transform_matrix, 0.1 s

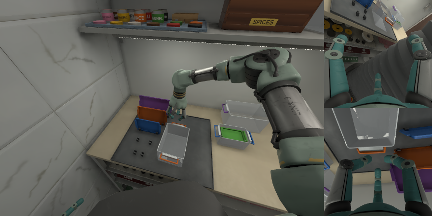R 563 -177 149, 3 -1 -100, 87 49 2, 33, tips 0 -25 147, 21 12 147, -21 12 146. L 182 218 112, 52 -79 -32, -9 -43 90, 142, tips 0 82 147, 71 -41 147, -71 -41 147. Base. Camera 106 -14 639, 73 -12 -67, -17 -99 0
right matrix: -0.493 0.870 0.027 0.563 0.870 0.493 -0.015 -0.177 -0.026 0.016 -1.000 0.149; gripper: 0.033; thumb: 0.000 -0.025 0.147; index: 0.021 0.012 0.147; middle: -0.021 0.012 0.146
left matrix: 0.849 -0.092 0.520 0.182 0.437 -0.430 -0.790 0.218 0.296 0.898 -0.324 0.112; gripper: 0.142; thumb: 0.000 0.082 0.147; index: 0.071 -0.041 0.147; middle: -0.071 -0.041 0.147
base: 0.000 0.000 0.000

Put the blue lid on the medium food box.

right matrix: -0.293 0.956 0.033 0.570 0.956 0.293 -0.015 -0.139 -0.024 0.027 -0.999 0.149
left matrix: 0.849 -0.092 0.520 0.182 0.438 -0.429 -0.790 0.219 0.296 0.899 -0.324 0.112
